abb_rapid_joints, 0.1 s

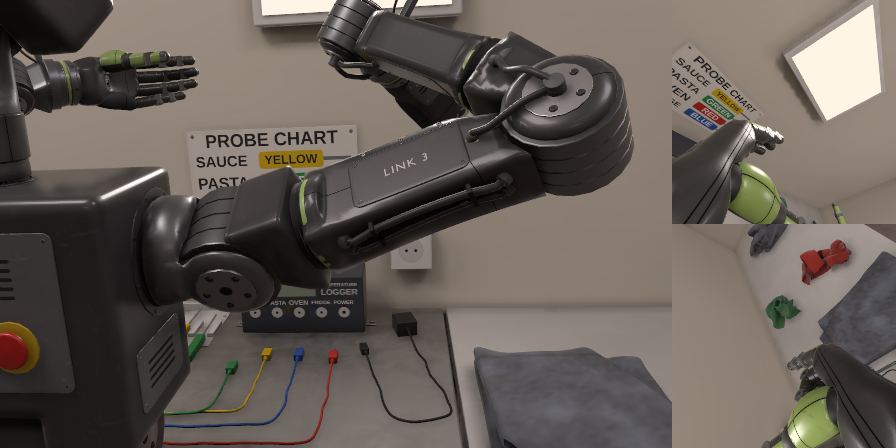R joints 30 111 11 132 -107 94 14, 376 -448 1278, 98 -16 -13, -20 -74 -64, 72, tips 15 -12 123, 15 105 124, 6 43 75, -10 40 66, -21 39 60. L joints 74 14 -32 133 43 -79 138, 364 -64 1338, 5 -99 9, -100 -4 9, 96, tips 15 12 123, 21 -106 124, 4 -106 125, -13 -107 122, -28 -104 102. Torso joints 398. Base. Camera -532 -387 1325, 96 11 -25, 10 -99 -5
T_ROB_R: MoveAbsJ [30.0,111.1,11.1,132.2,-107.2,93.8,14.4], vmax, fine, tool0;
T_ROB_R: g_MoveTo 71.6;
T_ROB_R: Set_thumb [15.1,-12.3,123.0];
T_ROB_R: Set_index [15.2,105.2,123.8];
T_ROB_R: Set_middle [6.1,43.4,74.6];
T_ROB_R: Set_ring [-10.0,39.7,66.2];
T_ROB_R: Set_little [-21.4,39.0,60.0];
T_ROB_L: MoveAbsJ [74.4,14.5,-31.8,133.4,42.6,-79.0,138.1], vmax, fine, tool0;
T_ROB_L: g_MoveTo 96.0;
T_ROB_L: Set_thumb [15.0,12.0,123.1];
T_ROB_L: Set_index [21.1,-105.6,124.2];
T_ROB_L: Set_middle [4.0,-106.2,125.3];
T_ROB_L: Set_ring [-12.6,-106.9,121.5];
T_ROB_L: Set_little [-28.2,-104.4,102.2];
Set_torso [397.9];
Set_base [0.0,0.0,0.0];

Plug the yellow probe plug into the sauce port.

T_ROB_R: MoveAbsJ [38.2,102.7,6.0,128.9,-100.9,90.6,12.5], vmax, fine, tool0;
T_ROB_R: g_MoveTo 71.4;
T_ROB_R: Set_thumb [14.9,-12.0,123.1];
T_ROB_R: Set_index [15.9,105.6,124.2];
T_ROB_R: Set_middle [6.3,44.0,75.1];
T_ROB_R: Set_ring [-10.0,39.8,66.1];
T_ROB_R: Set_little [-20.9,39.1,60.4];
T_ROB_L: MoveAbsJ [74.5,14.5,-31.8,133.3,42.6,-79.0,138.1], vmax, fine, tool0;
Set_base [-0.2,-0.2,0.0];
